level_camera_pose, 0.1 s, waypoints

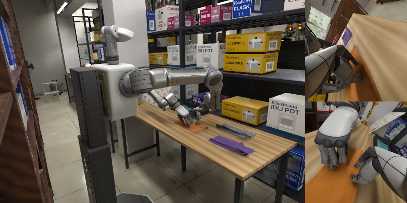R 283 580 1357, -16 98 -7, -51 -2 86, 14, tips 15 30 133, 17 73 135, 7 47 80, -11 43 71. L 219 581 1327, 31 94 17, -54 3 84, 21, tips 14 -25 134, 17 -77 135, 7 -47 80, -11 -43 71. Base. Camera 597, -2 28 96, 100 6 0
R571645589484598493449498586014t500500500i500500500m500500500r500500500 L555645582531594517446503584021t500500500i500500500m500500500r500500500 B500500500

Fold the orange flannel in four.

R571646588484598493450498587010t500501501i500496500m501500499 L554646583530594516445503584017t500497500i499503500
